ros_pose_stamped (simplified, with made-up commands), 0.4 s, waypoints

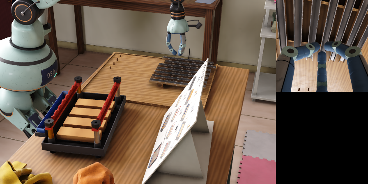R 634 103 893, 8 -8 -99, -30 -95 5, 11, tips 0 -14 146, 12 7 147, -12 7 147. Base. Camera 997 -1479 1585, -29 83 -48, 95 33 -1
pose: {position: {x: 0.6335, y: 0.1031, z: 0.8932}, orientation: {x: 0.987, y: -0.150, z: 0.044, w: 0.033}}
gripper: {position: 0.0115}
thumb: {thumb_x: 0.0000, thumb_y: -0.0136, thumb_z: 0.1464}
index: {index_x: 0.0123, index_y: 0.0069, index_z: 0.1465}
middle: {middle_x: -0.0117, middle_y: 0.0067, middle_z: 0.1466}
base: {forward: 0.0000, left: 0.0000, turn_left: 0.000}

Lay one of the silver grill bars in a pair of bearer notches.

pose: {position: {x: 0.6550, y: 0.2045, z: 0.8691}, orientation: {x: 0.998, y: 0.003, z: 0.050, w: 0.044}}
gripper: {position: 0.0119}
thumb: {thumb_x: 0.0000, thumb_y: -0.0138, thumb_z: 0.1465}
index: {index_x: 0.0126, index_y: 0.0066, index_z: 0.1470}
middle: {middle_x: -0.0120, middle_y: 0.0069, middle_z: 0.1468}
base: {forward: 0.0000, left: -0.0003, turn_left: 0.000}
